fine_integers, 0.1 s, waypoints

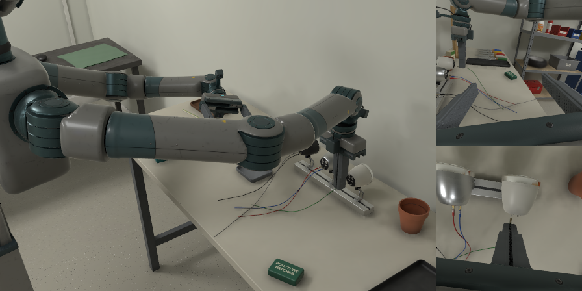R 741 -463 106, 0 0 -100, -10 -99 0, 2. L 638 -127 200, -34 -93 -14, -91 29 30, 128. Camera -169 -1181 912, 50 71 -50, 79 -61 -7
74082,-46321,10550,-31355,1626,-38,213,63833,-12717,19985,12208,-12721,6688,12800

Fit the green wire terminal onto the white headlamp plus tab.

74798,-46380,10550,-31355,1754,93,18,63897,-12701,19987,12198,-12783,6606,12800
